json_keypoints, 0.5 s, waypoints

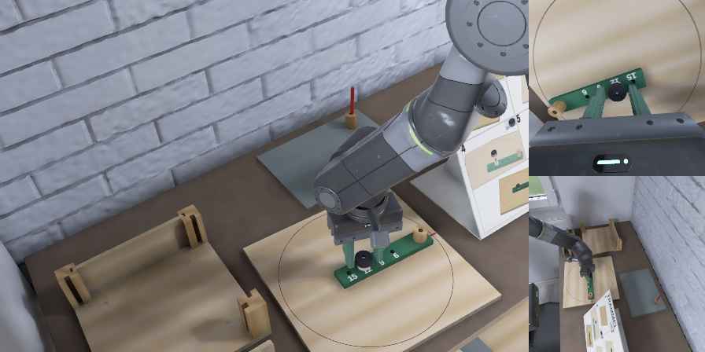R 493 54 49, 0 0 -100, 41 91 0, 39. Base. Camera 50 483 814, 64 -37 -67, -58 -80 -11
{"arm": {"points": [493.3, 53.9, 168.6, 481.2, 26.5, 48.7, 505.3, 80.6, 48.5]}, "base": [0.0, 0.0, 0.000]}

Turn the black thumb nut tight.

{"arm": {"points": [492.6, 53.1, 168.6, 487.4, 44.9, 48.6, 498.3, 62.0, 48.6]}, "base": [0.0, 0.1, 0.000]}
